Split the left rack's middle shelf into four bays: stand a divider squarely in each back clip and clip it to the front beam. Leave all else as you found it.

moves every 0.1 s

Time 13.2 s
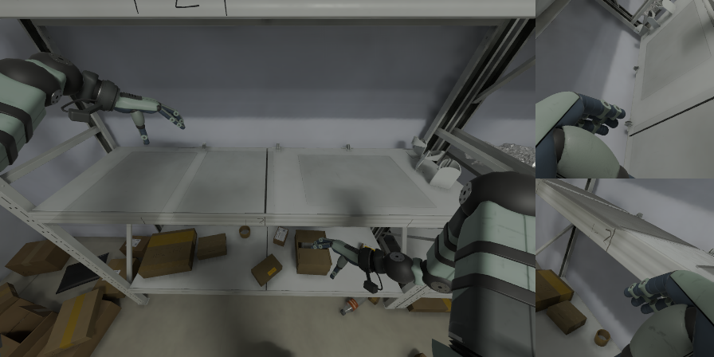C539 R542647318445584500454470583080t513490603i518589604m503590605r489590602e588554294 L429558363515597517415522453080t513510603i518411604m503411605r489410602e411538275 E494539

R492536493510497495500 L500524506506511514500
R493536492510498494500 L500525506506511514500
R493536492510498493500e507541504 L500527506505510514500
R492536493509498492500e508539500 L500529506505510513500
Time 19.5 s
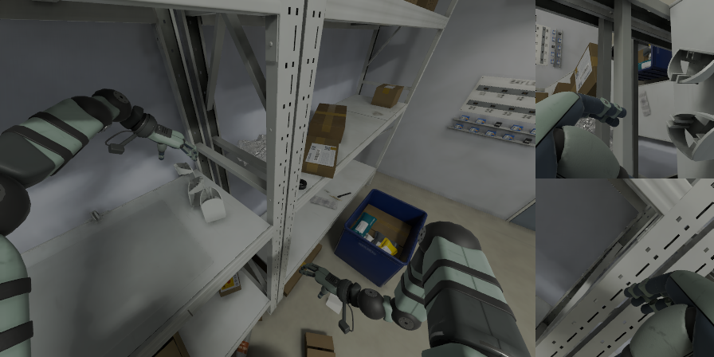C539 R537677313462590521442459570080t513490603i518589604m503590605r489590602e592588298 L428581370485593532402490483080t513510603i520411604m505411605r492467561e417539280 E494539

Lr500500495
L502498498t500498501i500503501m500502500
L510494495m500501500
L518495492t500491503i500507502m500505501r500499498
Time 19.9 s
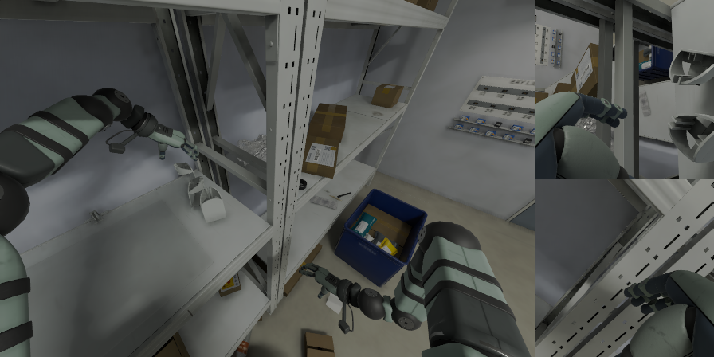C539 R537677313462590521442459570080t513490603i518589604m503590605r489590602e592588297 L430580369485593532402490483080t513509604i520413605m505412605r492467556e417538279 E494539

L517513492t500499500i500501500m500502500r500499500
L511532494500501500500t500496501i500501500m500501500
L505536496t500501500i500498500m500500499r500500501
L501528497t500501500
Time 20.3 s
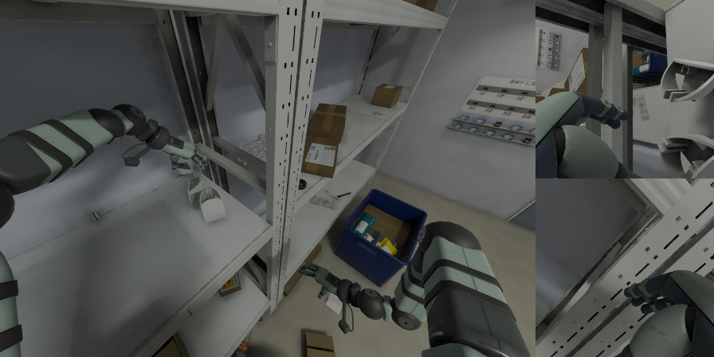C539 R537677313462590521442459570080t513490603i518589604m503590605r489590602e592588298 L435590367485593532402490484078t513505605i520415605m505414605r492466556e415537278 E494539

L500514497
hold
L501499497
hold
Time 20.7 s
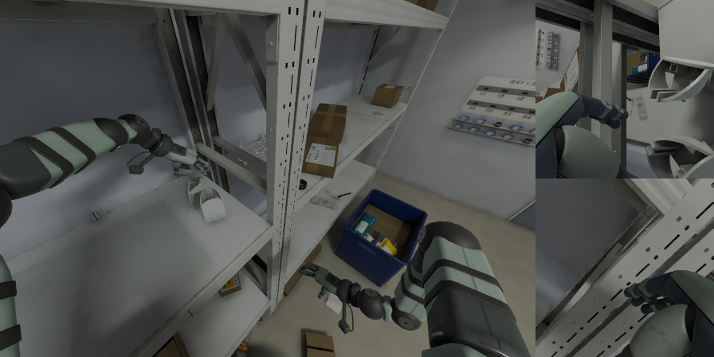C539 R537677313462590521442459570080t513490603i518589604m503590605r489590602e592588298 L435594367485593532402490484080t513507604i520414605m505414605r492466556e415538277 E494539

hold
hold
L499502500
L499513504
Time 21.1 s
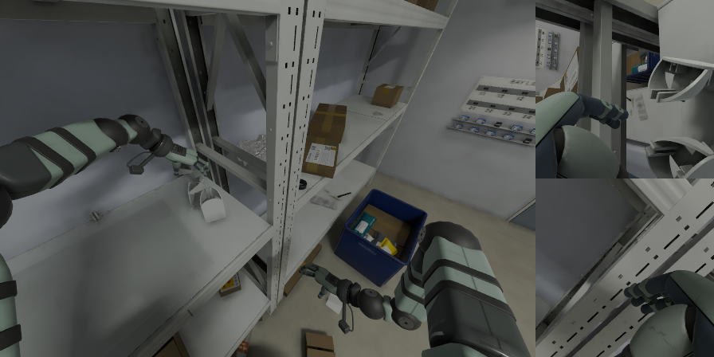C539 R537677313462590521442459570080t513490603i518589604m503590605r489590602e592588297 L435594367485594532402490484080t513507604i520414605m505414605r492466556e415538278 E494539

L498526507
L497531509
L496529509
L497522506
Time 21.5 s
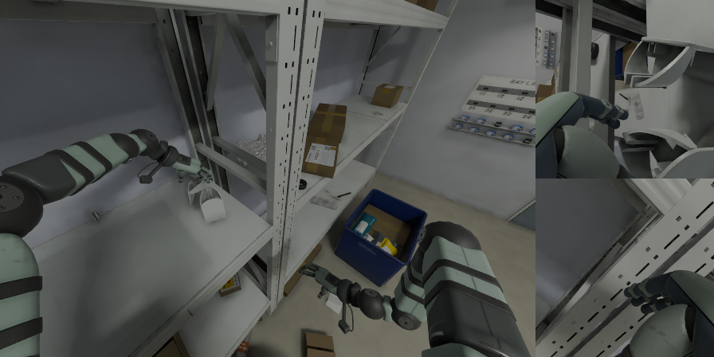C539 R537677313462590521442459570080t513490603i518589604m503590605r489590602e592588297 L434606371485594532402490484080t513507604i520414605m505414605r492466556e415545283 E494539

L498514503
L498506500
L499501499
hold
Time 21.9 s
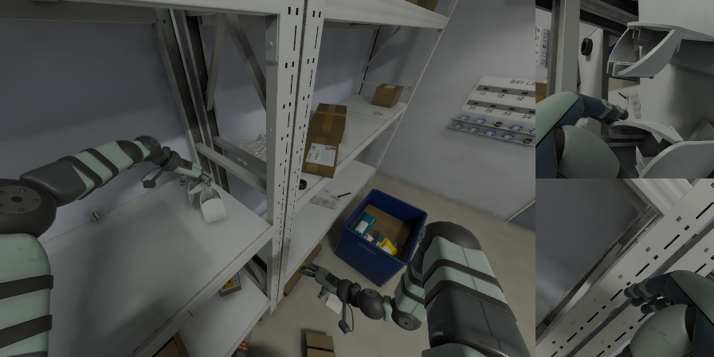C539 R537677313462590521442459570080t513490603i518589604m503590605r489590602e592588297 L433610372485593532402490484080t513507604i520414605m505414605r492466556e415548284 E494539

hold
Lt500498500m500503500
L500500498t500495500i500504500m500506500
Lt500492500i500507500m500509501
Lt500490500i500510500m500510501
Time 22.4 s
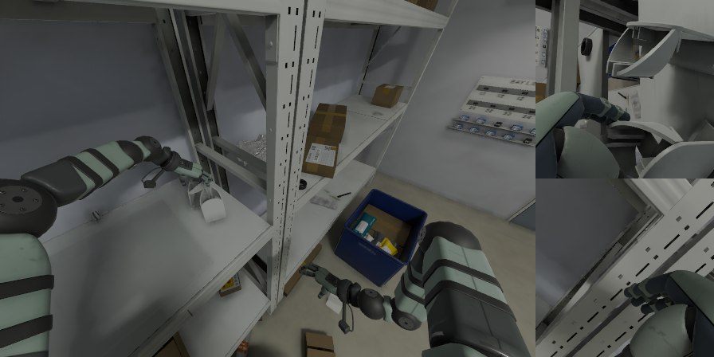C539 R537677313462590521442459570080t513490603i518589604m503590605r489590602e592588297 L433611372485593532402490484067t513501605i520420606m505421605r492466556e415548284 E494539

Lt500489500i500510499m500511500
Lt500489500i500510500m500511500
Lt500488500i500510500m500512500
Lt500489500i500511500
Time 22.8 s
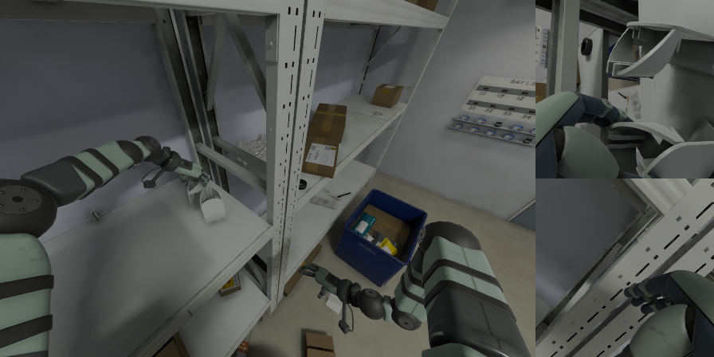C539 R537677313462590521442459570080t513490603i518589604m503590605r489590602e592588297 L433611372485593532402490484047t513491605i520432606m505432606r492466556e415548284 E494539

Lt499500500i500499500m500501500
Lt501486498i500504499m500506497r500500498
Lt502471494i499510498m500512496
Lt503463489i499517497m499518494r500500497
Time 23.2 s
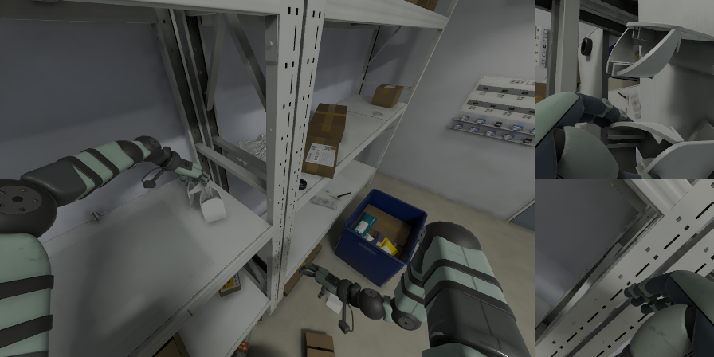C539 R537677313462590521442459570080t513490603i518589604m503590605r489590602e592588297 L433611372485593532402490484045t513490605i520432605m506432605r492466554e415548284 E494539

Lt503465490
Lt503464489i498519496m499520494r500500498
Lr500500498
Lr500500498
hold
L500498498i499519497r500500498
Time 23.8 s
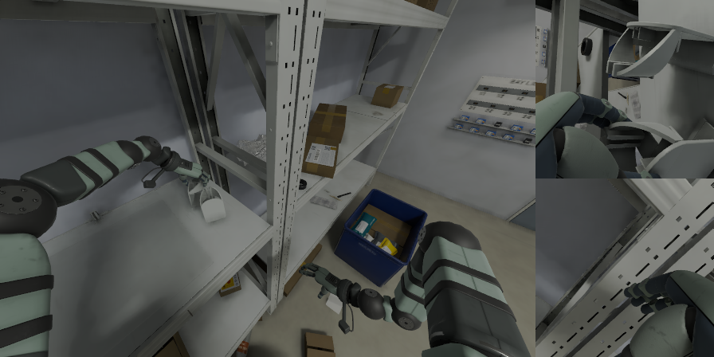C539 R537677313462590521442459570080t513490603i518589604m503590605r489590602e592588297 L433611372485593532402490484044t513489605i519432605m505432605r492466551e415548284 E494539

L500491498
L499483498500498500500
L497482497500494500500t502464489r500499498
L495486496500490500500
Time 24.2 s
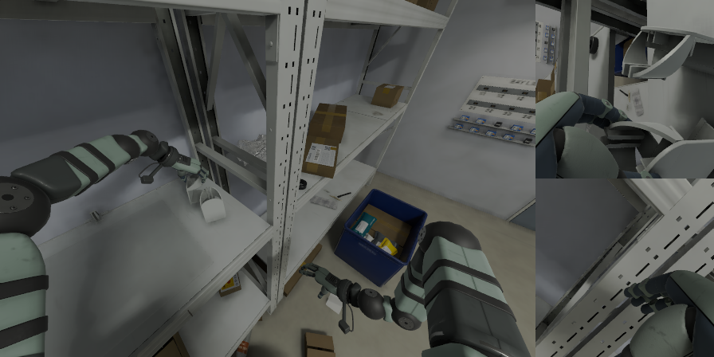C539 R537677313462590521442459570080t513490603i518589604m503590605r489590602e592588297 L433605372484594532402490480044t513489605i519432605m505432605r492466549e415545283 E494539

L493492495500487500500
L492497495500485500500
L491500496500484500500r500499499
L491501496500484500500
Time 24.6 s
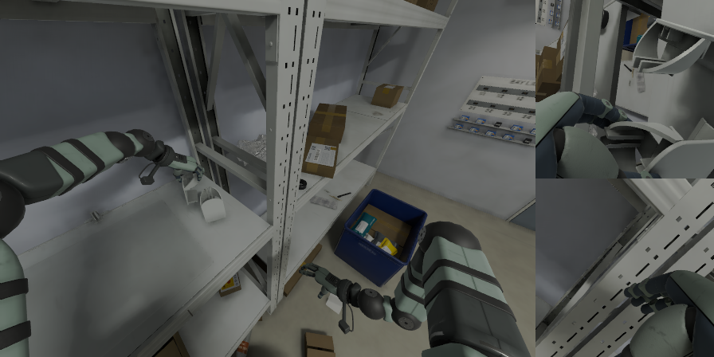C539 R537677313462590521442459570080t513490603i518589604m503590605r489590602e592588298 L429604371478594527409490460044t513489605i519432605m505432605r492465547e414540279 E494539

L493505496500485500500
L494510497500488500500e496503499
L496513497500493500500
L498513498
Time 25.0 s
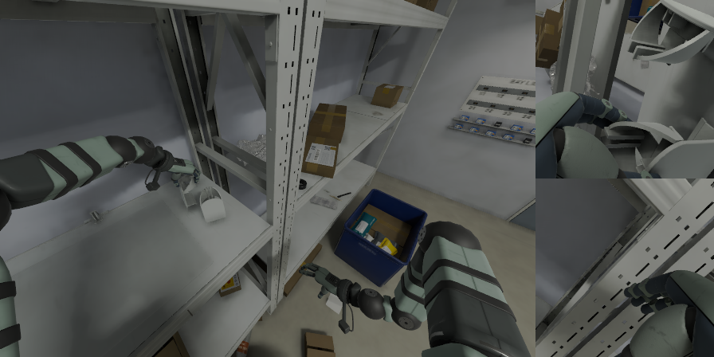C539 R537677313462590521442459570080t513490603i518589604m503590605r489590602e592588298 L427608370473594523417490444044t513489605i519432605m505432605r492464547e412540278 E494539

L499509499
L500505499
L500502498
hold
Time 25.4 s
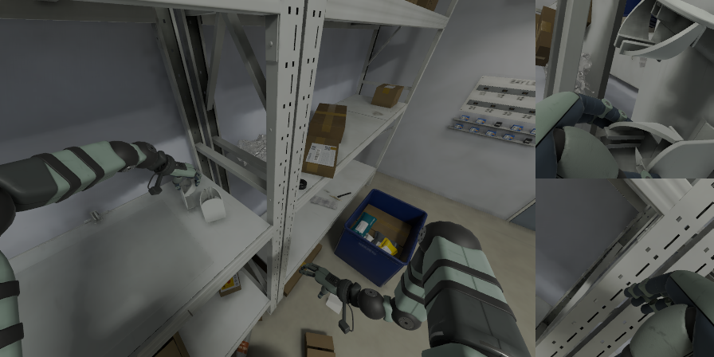C539 R537677313462590521442459570080t513490603i518589604m503590605r489590602e592588297 L427610370473594523418490444044t513489605i519432605m505432605r492464547e412541278 E494539

L500500498
Lt501464489
hold
hold
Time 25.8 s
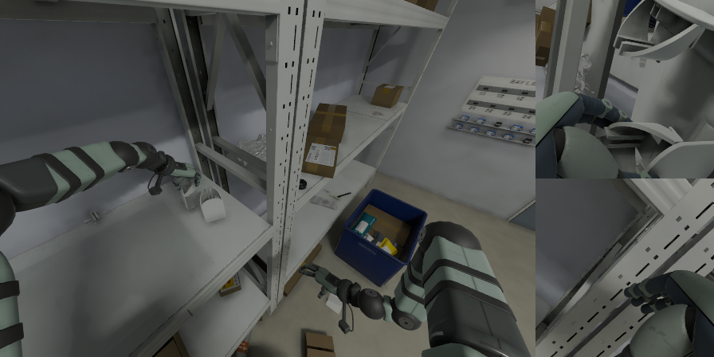C539 R537677313462590521442459570080t513490603i518589604m503590605r489590602e592588298 L427611370473594523418490444044t512489605i519432605m505432605r492464547e412541278 E494539

hold
L499500499
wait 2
Lt502472494i500514498m500515497
Lt501490499i500505500m500505499
Lt500501500i499500500m499500500
Li499499500m500499500
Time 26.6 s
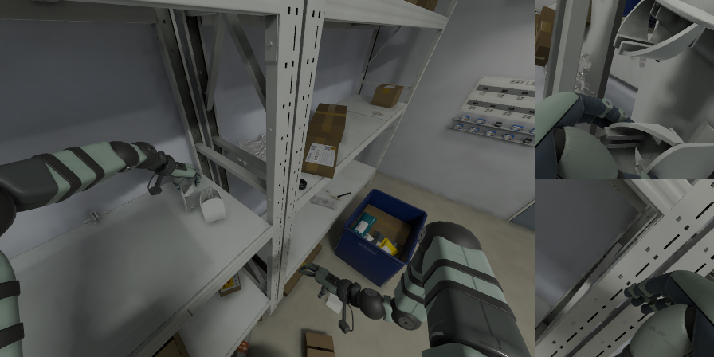C539 R537677313462590521442459570080t513490603i518589604m503590605r489590602e592588298 L427611370473594523418490444047t512491605i519432606m505431605r492464547e412541278 E494539

Li500499500
Lt500500499i500499500m500499500
L500500499t500502500i500497500m500497500
Lt501507500i500493500m500493500r500501502
Lt501509500i501491500m500491500r500501504
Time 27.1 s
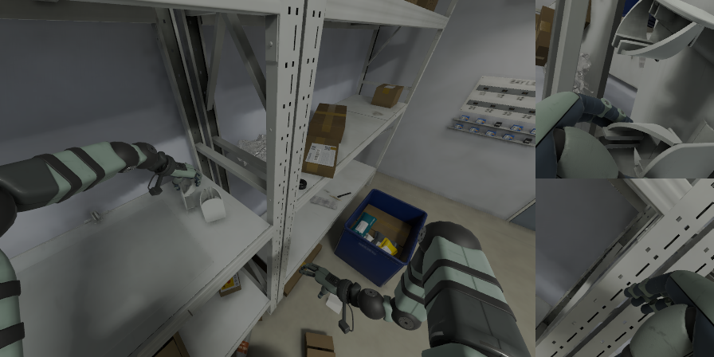C539 R537677313462590521442459570080t513490603i518589604m503590605r489590602e592588298 L427611370473594523418490444054t512494604i519427606m505427606r492464547e412541278 E494539

Lt501509500i501490500m500490500r500501504
Lt500508500i500491500m500490500r500501505
Lt500505500i500494500m500494500r500501504
Li500498500r500501504
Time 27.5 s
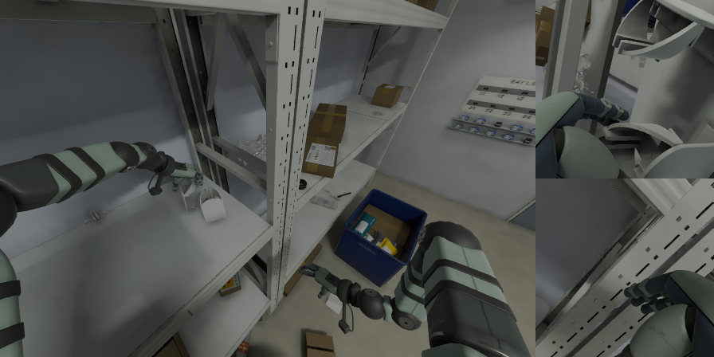C539 R537677313462590521442459570080t513490603i518589604m503590605r489590602e592588298 L427611370473594523418490444077t512505604i520415606m505415606r492466553e412541278 E494539

Li500501500m500501500
Li500502500
hold
hold
L502490496
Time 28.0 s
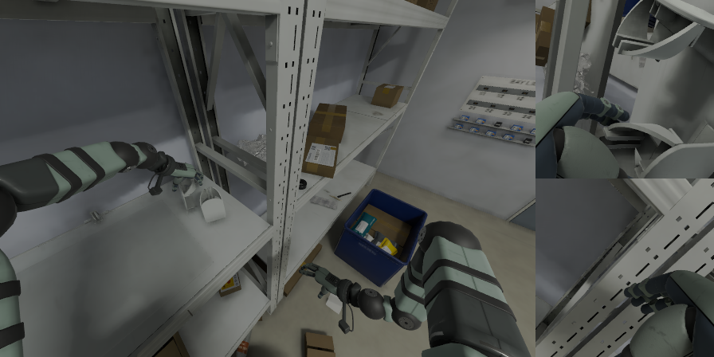C539 R537677313462590521442459570080t513490603i518589604m503590605r489590602e592588297 L427611370473594523418490444076t512505604i520417606m505416606r492466555e412541278 E494539

L504481494
L507474492
L508470491
L507465492
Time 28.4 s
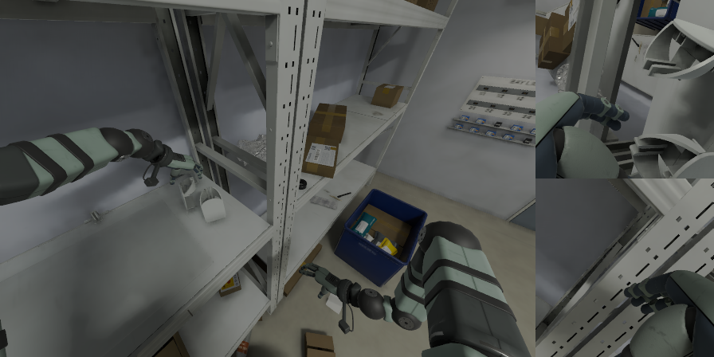C539 R537677313462590521442459570080t513490603i518589604m503590605r489590602e592588298 L430599367473594523418490444076t512505604i520417606m505416606r492466555e413536275 E494539

L506464493
L504463495
L502464497
L500474498
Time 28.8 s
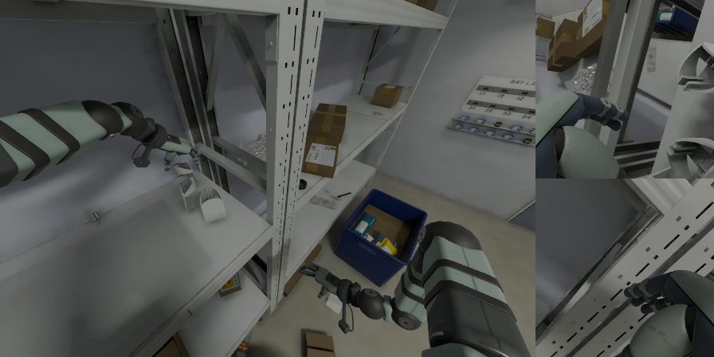C539 R537677313462590521442459570080t513490603i518589604m503590605r489590602e592588298 L431584366473594523418490444076t512505604i520417606m505416606r492466555e417530271 E494539

L499486498
L499495499
hold
hold
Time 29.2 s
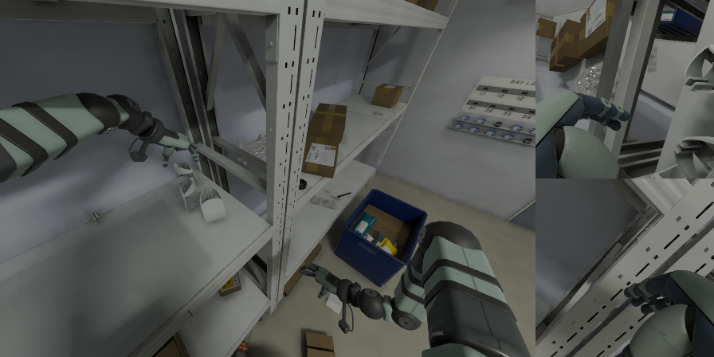C539 R537677313462590521442459570080t513490603i518589604m503590605r489590602e592588298 L431582366473594523418490444076t512505604i520417606m505416606r492466555e418529271 E494539

hold
B499500500
B492500499
B480500497
B474499496
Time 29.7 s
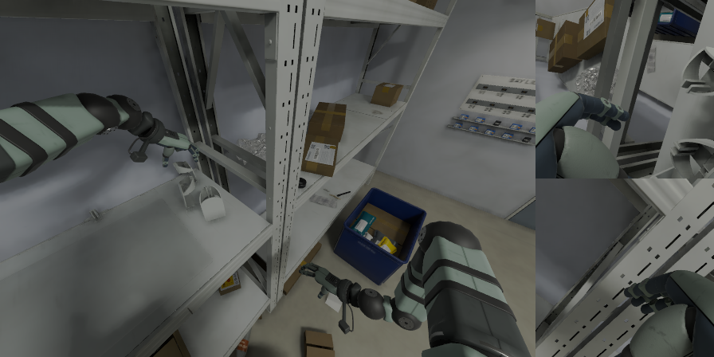C540 R537677312462590521442459570080t513490603i518589604m503590605r489590602e592588295 L431582365473594522418490444076t512505604i520417606m505416606r492466555e418529268 E494539

B480499497
hold
hold
L497508511499499500500
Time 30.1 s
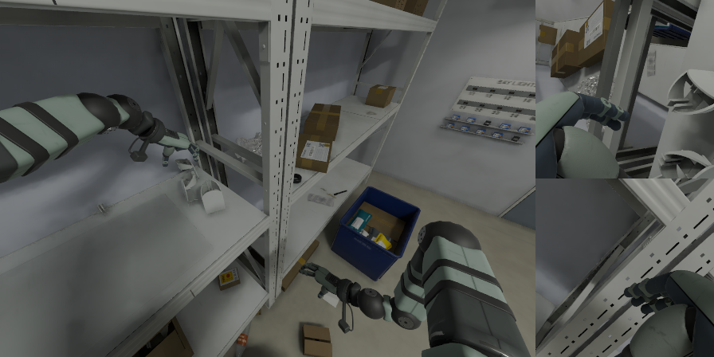C539 R536677315462590522442458570080t513490603i518589604m503590605r489590602e591588301 L431581367473593524418490444076t512505604i520417606m505416606r492466555e417530275 E494539

hold
hold
hold
hold
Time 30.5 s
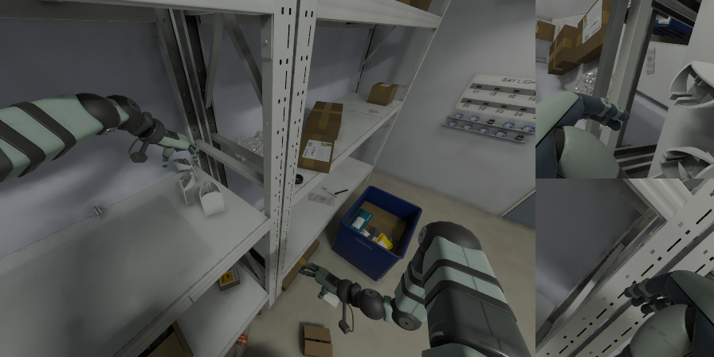C539 R537677313462590521442459570080t513490603i518589604m503590605r489590602e592588297 L431582365473593523418490444076t512505604i520417606m505416606r492466555e418529270 E494539

hold
hold
hold
L496497501499497496500t500502500i500498500m500498500
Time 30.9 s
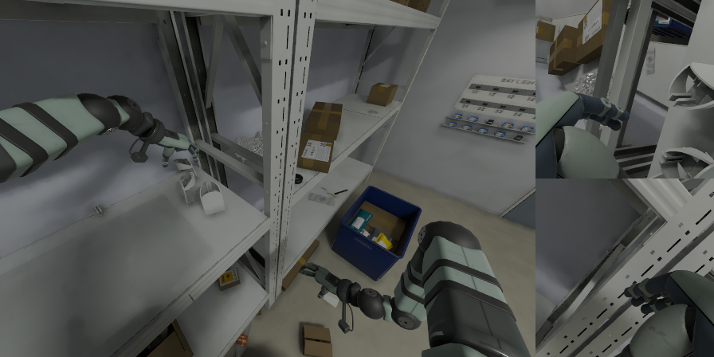C539 R537677313462590521442459570080t513490603i518589604m503590605r489590602e592588297 L431582366473594523418490444076t512505604i520417606m505416606r492466555e418529270 E494539

L492494502498494491500
L489494505498493487500
L487495508497492485500
L487496508496491485500
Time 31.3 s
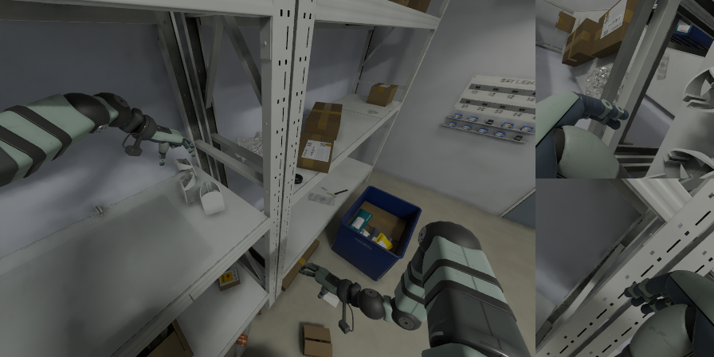C539 R537677314462590521442459570080t513490603i518589604m503590605r489590602e592588298 L427580369487598517423501436080t512507604i520415606m505414606r492466555e414534274 E494539

L488497507496490486500
L490497504497490486500
L492498502497490485500
L493499502497490485500
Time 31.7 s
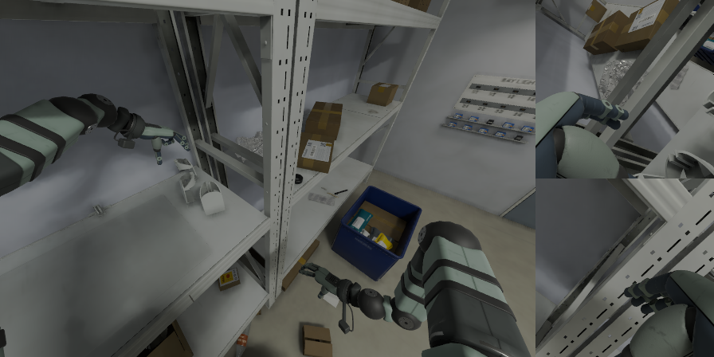C539 R537677313462590521442459570080t513490603i518589604m503590605r489590602e592588297 L424579371507599511436513425080t512507604i520415606m505414606r492466555e410540276 E494539

L493500502497490486500
L495502501497489487500
L498503499497489487500
L499504498497489486500
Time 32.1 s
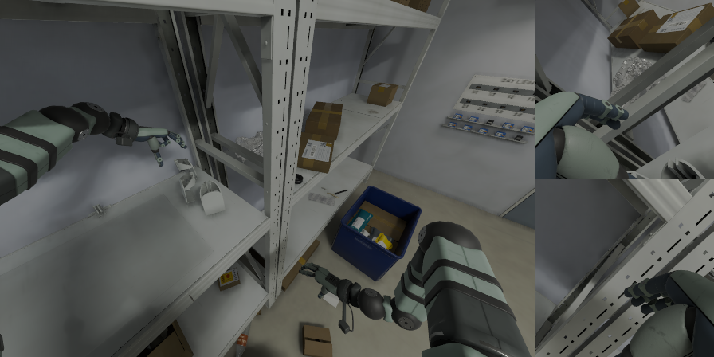C539 R537677313462590521442459570080t513490603i518589604m503590605r489590602e592588297 L422580372525596509452520415080t512507604i520415606m505414606r492466555e405544275 E494539

L498504497497489486500
L500506496497489487500
L502508494497489487500
L503509493498488487500
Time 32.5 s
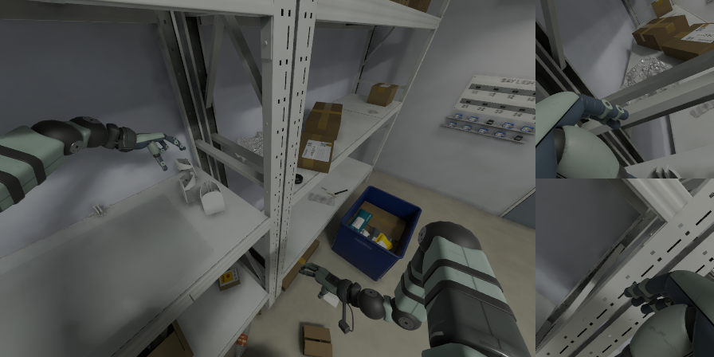C539 R537677313462590521442459570080t513490603i518589604m503590605r489590602e592588297 L423583371543590510472524407080t512507604i520415606m505414606r492466555e397548271 E494539

L504509493498488487500
L506511492498488487500
L507512490498488488500
L508513489498487488500
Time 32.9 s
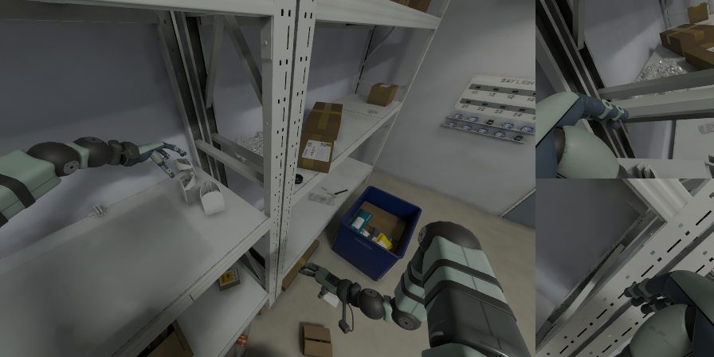C539 R537677313462590521442459570080t513490603i518589604m503590605r489590602e592588298 L426587369557581517494524403080t512507604i520415606m505414606r492466555e389553265 E494539

L509513488498487488500
L511515487499487488500
L512516486499487488500e486520488
L514518485499487488500e488518489
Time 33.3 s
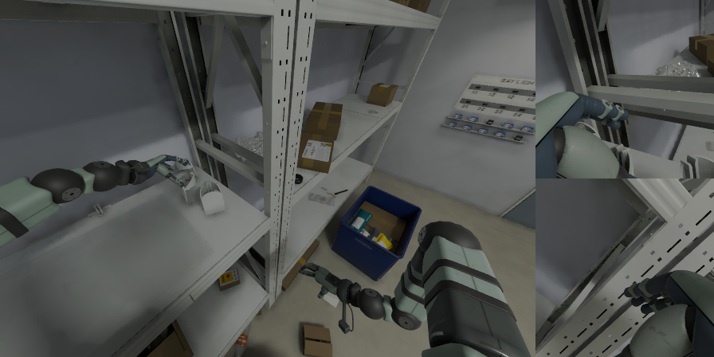C539 R537677314462590521442459570080t513490603i518589604m503590605r489590602e592588298 L431594364566570527518521404080t512507604i520415606m505414606r492466555e382560259 E494539

L514518484500487489500
L513515486500489491500
L510511489500492493500
L506507493500495496500
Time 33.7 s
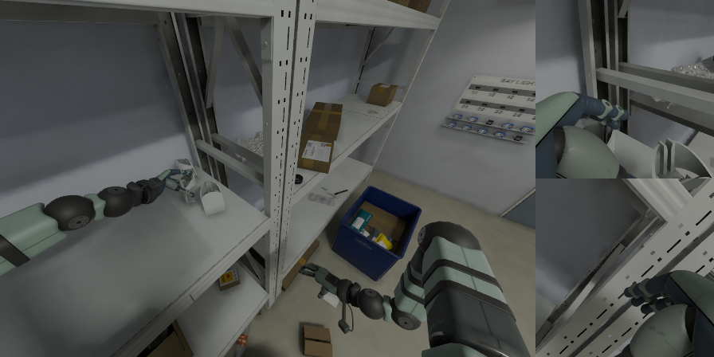C539 R537677314462590521442459570080t513490603i518589604m503590605r489590602e592588298 L436600359570560538536516408080t512507604i520415606m505414606r492466555e379565255 E494539

hold
hold
hold
L511507504500501500500
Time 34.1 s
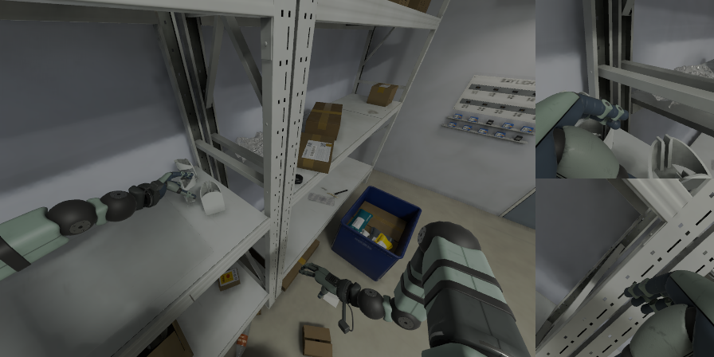C539 R537677314462590521442459570080t513490603i518589604m503590605r489590602e592588298 L437601359570560540538516409080t512507604i520415606m505414606r492466555e379566255 E494539

L521515508500502500500
L525519510
L522517509
L516512506
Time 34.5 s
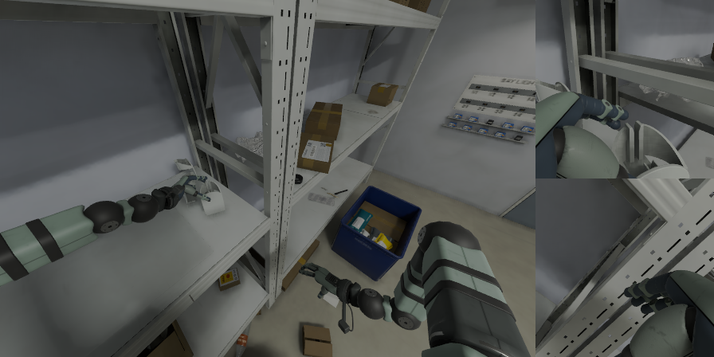C539 R537677313462590521442459570080t513490603i518589604m503590605r489590602e592588297 L446609363570560538536516408080t512507604i520415606m505414606r492466555e383566263 E494539

R500499498 L511508504
hold
L501501499
hold
